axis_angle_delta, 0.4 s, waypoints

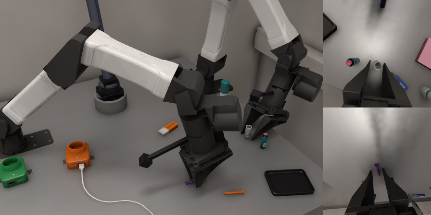R 394 63 864, 6 27 -96, -100 8 -4, 28. L 318 282 864, 11 -46 -88, -98 -20 -2, 34. Camera 882 -270 1495, -72 37 -58, 45 89 -1

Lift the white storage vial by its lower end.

right position: -0.1 -0.2 0.1; rotation: -0.90 -0.02 -0.44 1.2
left rotation: -0.13 0.48 0.87 0.1
